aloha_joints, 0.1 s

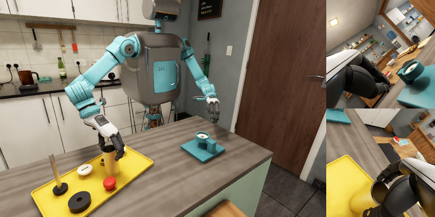R joints -7 51 27 95 68 -69 -27, 403 -532 92, 0 0 -100, 98 22 0, 66, tips 15 6 125, 24 87 125, 6 87 125. L joints 35 16 -54 94 13 -26 20, 525 -69 106, 43 -43 -79, -56 56 -61, 0, tips 15 -43 124, 21 -50 126, 4 -48 124. Torso joints 347. Base. Camera 868 -727 437, -67 64 -36, 69 73 1
[0.606, 0.271, -0.938, 1.641, 0.228, -0.448, 0.350, 0.00, 0.015, -0.043, 0.124, 0.021, -0.050, 0.126, 0.004, -0.048, 0.124, -0.117, 0.889, 0.480, 1.652, 1.193, -1.203, -0.477, 0.68, 0.015, 0.006, 0.125, 0.024, 0.087, 0.125, 0.006, 0.087, 0.125, 0.347, 0.000, 0.000, 0.000]

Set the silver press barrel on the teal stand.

[0.606, 0.271, -0.938, 1.641, 0.229, -0.447, 0.350, 0.00, 0.015, -0.043, 0.123, 0.021, -0.048, 0.124, 0.004, -0.049, 0.124, -0.117, 0.888, 0.480, 1.653, 1.192, -1.202, -0.476, 0.69, 0.015, 0.006, 0.125, 0.024, 0.087, 0.125, 0.006, 0.087, 0.125, 0.347, 0.000, 0.000, 0.000]
